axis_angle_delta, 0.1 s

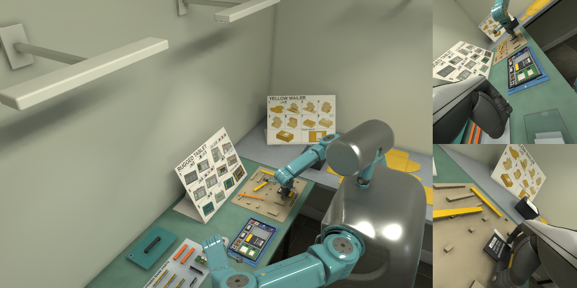R 421 -328 11, 0 -5 -100, 2 -100 5, 28, tips 16 17 107, 16 77 108, 6 43 74. L 457 220 72, 0 0 -100, -42 91 0, 0, tips 21 -44 80, 17 -47 124, 6 -43 74. Base. Camera 14 922 1145, 46 -70 -55, -84 -54 -2

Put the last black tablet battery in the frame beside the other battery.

right position: 0.0 -0.1 -0.1; rotation: 0.15 0.19 0.97 0.2; gripper: 2.3; thumb: 0.1 0.3 -0.1; index: 0.1 -0.3 0.0; middle: 0.0 0.0 -0.1
left position: 0.0 0.0 0.0; rotation: 0.98 0.15 0.11 0.2; thumb: 0.0 0.0 0.0; index: 0.0 0.0 0.0; middle: 0.0 0.0 0.0
